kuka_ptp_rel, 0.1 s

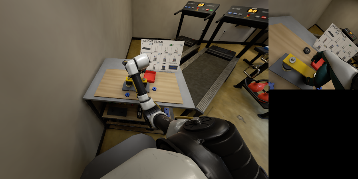R joints 29 9 105 -11 -101 26, 522 -327 1036, 0 0 -100, 84 -54 0, 56, tips 15 12 124, 24 82 125, 6 84 125, -10 40 66, -22 39 60. Torso joints 408. Base. Head -28 49. Camera 65 -40 1506, 57 -31 -76, -47 -88 0

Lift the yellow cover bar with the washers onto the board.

PTP_REL {A1 0.34, A2 -0.47, A3 -0.34, A4 -0.78, A5 -0.14, A6 -0.36}
GRIP(51.2)
SET_thumb({thumb_x 0.0, thumb_y 5.8, thumb_z -1.0})
SET_index({index_x 0.0, index_y -2.3, index_z 0.0})
SET_middle({middle_x 0.5, middle_y -1.9, middle_z 0.0})
